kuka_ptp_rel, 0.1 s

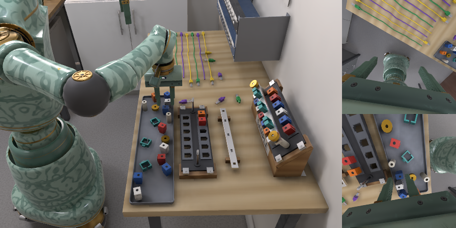R joints 108 57 -96 108 123 -104 9, 510 -287 60, 0 -1 -100, -96 28 0, 33. L joints 136 21 -99 101 -94 106 -136, 457 48 228, 0 0 -100, 0 -100 0, 110. Torso joints 204. Camera 360 -968 625, 18 72 -67, 96 -27 -4

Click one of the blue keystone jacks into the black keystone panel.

R: PTP_REL {A1 -0.36, A2 -0.09, A3 -0.07, A4 -0.01, A5 -0.45, A6 0.38, A7 0.18}
